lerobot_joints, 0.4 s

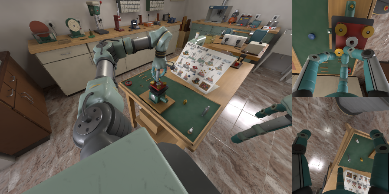R joints 111 14 -77 104 -110 127 140, 383 -3 292, 0 0 -100, 0 100 0, 142, tips 0 -82 147, 71 41 147, -71 41 147. L joints 110 76 -99 99 -127 124 -157, 417 492 171, 0 0 -100, -72 -69 0, 17, tips 0 17 145, 2 -20 142, -11 7 140. Torso joints 280. Base. Head 59 45. Camera 67 73 538, 37 61 -70, 85 -52 0
{"right_j1.pos": 111.2, "right_j2.pos": 14.1, "right_j3.pos": -77.2, "right_j4.pos": 103.7, "right_j5.pos": -110.2, "right_j6.pos": 126.9, "right_j7.pos": 139.6, "right_grip.pos": 100, "right_thumb_x.pos": 0.0, "right_thumb_y.pos": -81.8, "right_thumb_z.pos": 146.7, "right_index_x.pos": 70.7, "right_index_y.pos": 40.8, "right_index_z.pos": 146.7, "right_middle_x.pos": -70.7, "right_middle_y.pos": 40.8, "right_middle_z.pos": 146.7, "left_j1.pos": 110.2, "left_j2.pos": 76.4, "left_j3.pos": -99.0, "left_j4.pos": 98.7, "left_j5.pos": -127.3, "left_j6.pos": 124.0, "left_j7.pos": -156.9, "left_grip.pos": 12, "left_thumb_x.pos": 0.0, "left_thumb_y.pos": 16.7, "left_thumb_z.pos": 145.4, "left_index_x.pos": 2.0, "left_index_y.pos": -19.5, "left_index_z.pos": 141.5, "left_middle_x.pos": -11.4, "left_middle_y.pos": 7.0, "left_middle_z.pos": 139.8, "t1.pos": 279.5, "forward.pos": 0.0, "left.pos": 0.0, "turn_left.pos": 0.0, "pan.pos": 58.6, "tilt.pos": 44.6}

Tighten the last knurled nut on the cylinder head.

{"right_j1.pos": 111.3, "right_j2.pos": 13.9, "right_j3.pos": -77.1, "right_j4.pos": 103.7, "right_j5.pos": -110.2, "right_j6.pos": 126.9, "right_j7.pos": 139.8, "right_grip.pos": 100, "right_thumb_x.pos": 0.0, "right_thumb_y.pos": -81.8, "right_thumb_z.pos": 146.7, "right_index_x.pos": 70.7, "right_index_y.pos": 40.8, "right_index_z.pos": 146.8, "right_middle_x.pos": -70.7, "right_middle_y.pos": 40.8, "right_middle_z.pos": 146.8, "left_j1.pos": 110.1, "left_j2.pos": 76.3, "left_j3.pos": -99.0, "left_j4.pos": 98.5, "left_j5.pos": -127.2, "left_j6.pos": 123.8, "left_j7.pos": -157.1, "left_grip.pos": 16, "left_thumb_x.pos": 0.0, "left_thumb_y.pos": 20.7, "left_thumb_z.pos": 145.4, "left_index_x.pos": 11.5, "left_index_y.pos": -20.0, "left_index_z.pos": 143.5, "left_middle_x.pos": -15.0, "left_middle_y.pos": 0.9, "left_middle_z.pos": 141.8, "t1.pos": 279.5, "forward.pos": 0.0, "left.pos": 0.0, "turn_left.pos": 0.0, "pan.pos": 58.5, "tilt.pos": 44.6}
